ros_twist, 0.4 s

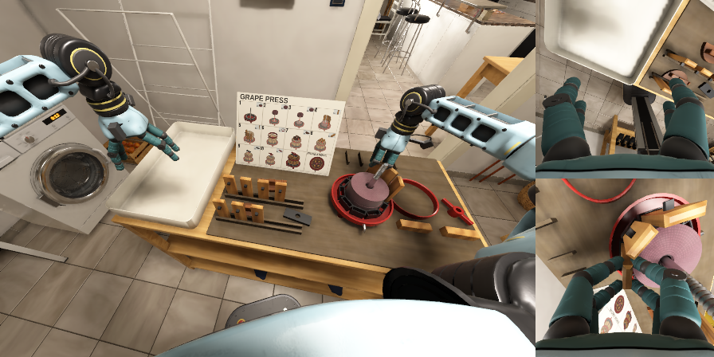R 442 -493 1010, -4 3 -100, -75 66 5, 6, tips 19 -8 130, 19 15 130, -19 14 130, -19 -9 129. L 529 201 1130, 0 0 -100, 0 -100 0, 112, tips 19 66 131, 19 -66 131, -19 -66 131, -19 66 131. Base. Camera 127 -20 1462, 60 -15 -79, -25 -97 0

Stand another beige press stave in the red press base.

right_twist: {linear: {x: 0.000, y: 0.000, z: 0.000}, angular: {x: 0.00, y: 0.00, z: 0.00}}
right_gripper: {position: 0.013}
right_thumb: {thumb_x: 0.000, thumb_y: -0.040, thumb_z: 0.015}
right_index: {index_x: 0.000, index_y: 0.057, index_z: 0.020}
right_middle: {middle_x: 0.000, middle_y: 0.046, middle_z: 0.015}
right_ring: {ring_x: 0.000, ring_y: -0.043, ring_z: 0.015}
left_twist: {linear: {x: 0.000, y: 0.000, z: 0.000}, angular: {x: 0.00, y: 0.00, z: 0.00}}
left_gripper: {position: 0.112}
left_thumb: {thumb_x: 0.000, thumb_y: 0.000, thumb_z: 0.000}
left_index: {index_x: 0.000, index_y: 0.000, index_z: 0.000}
left_middle: {middle_x: 0.000, middle_y: 0.000, middle_z: 0.000}
left_ring: {ring_x: 0.000, ring_y: 0.000, ring_z: 0.000}
cmd_vel: {linear: {x: 0.000, y: 0.000}, angular: {z: 0.000}}
